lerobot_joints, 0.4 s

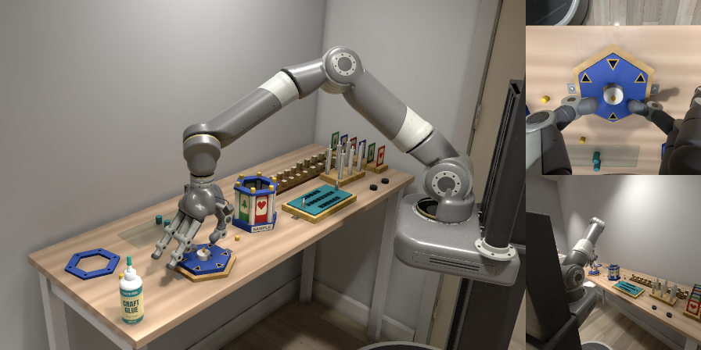R joints 5 48 43 84 -55 74 -37, 633 243 56, -2 -1 -100, 46 89 -1, 44, tips 0 -35 158, 30 125 157, 0 33 160, -30 124 157. Torso joints 646. Base. Camera 173 1352 788, 25 -88 -40, -96 -29 4
{"j1.pos": 4.8, "j2.pos": 48.0, "j3.pos": 43.3, "j4.pos": 84.1, "j5.pos": -55.5, "j6.pos": 74.1, "j7.pos": -37.5, "grip.pos": 29, "thumb_x.pos": 0.0, "thumb_y.pos": -34.7, "thumb_z.pos": 158.1, "index_x.pos": 30.3, "index_y.pos": 124.7, "index_z.pos": 157.0, "middle_x.pos": 0.0, "middle_y.pos": 32.9, "middle_z.pos": 160.4, "ring_x.pos": -30.3, "ring_y.pos": 124.4, "ring_z.pos": 157.3, "t1.pos": 646.1, "forward.pos": 0.0, "left.pos": 0.0, "turn_left.pos": 0.0}

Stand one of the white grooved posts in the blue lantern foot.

{"j1.pos": 4.8, "j2.pos": 47.9, "j3.pos": 43.3, "j4.pos": 83.9, "j5.pos": -55.4, "j6.pos": 74.5, "j7.pos": -37.8, "grip.pos": 35, "thumb_x.pos": 0.0, "thumb_y.pos": -42.1, "thumb_z.pos": 165.1, "index_x.pos": 30.3, "index_y.pos": 124.7, "index_z.pos": 157.3, "middle_x.pos": 0.0, "middle_y.pos": 40.8, "middle_z.pos": 166.9, "ring_x.pos": -30.3, "ring_y.pos": 124.7, "ring_z.pos": 157.4, "t1.pos": 646.1, "forward.pos": 0.2, "left.pos": 0.0, "turn_left.pos": 0.0}
